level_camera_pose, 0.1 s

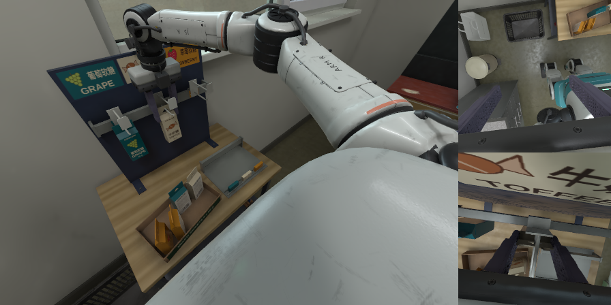R -214 338 500, -9 99 11, 74 0 68, 56. L -324 -6 -130, 0 100 0, 72 0 69, 128. Base. Head -44 47. Camera 620, 0 73 69, 100 0 0
R446585375491599511574500568056 L419499217500600500572500569128 B500500500 E500500

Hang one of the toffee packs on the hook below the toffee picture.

R446585375491599510574500568073
